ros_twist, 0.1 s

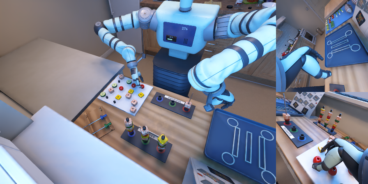R 397 -100 53, -14 40 -91, 95 33 0, 29, tips 13 11 105, 13 68 105, 5 37 62. L 497 294 200, -4 -3 -100, 54 -84 0, 27, tips 13 -12 105, 12 -66 106, 6 -37 62. Base. Camera 857 199 634, -52 -38 -77, -51 86 -8

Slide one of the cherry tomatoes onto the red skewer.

right_twist: {linear: {x: 0.000, y: 0.003, z: -0.060}, angular: {x: 0.00, y: 0.00, z: 0.00}}
right_gripper: {position: 0.021}
right_thumb: {thumb_x: 0.000, thumb_y: 0.000, thumb_z: 0.000}
right_index: {index_x: 0.000, index_y: 0.000, index_z: 0.000}
right_middle: {middle_x: 0.000, middle_y: 0.000, middle_z: 0.000}
left_twist: {linear: {x: 0.000, y: 0.000, z: 0.000}, angular: {x: 0.00, y: 0.00, z: 0.00}}
left_gripper: {position: 0.027}
left_thumb: {thumb_x: 0.000, thumb_y: 0.000, thumb_z: 0.000}
left_index: {index_x: 0.000, index_y: 0.000, index_z: 0.000}
left_middle: {middle_x: 0.000, middle_y: 0.000, middle_z: 0.000}
cmd_vel: {linear: {x: 0.000, y: 0.000}, angular: {z: 0.00}}
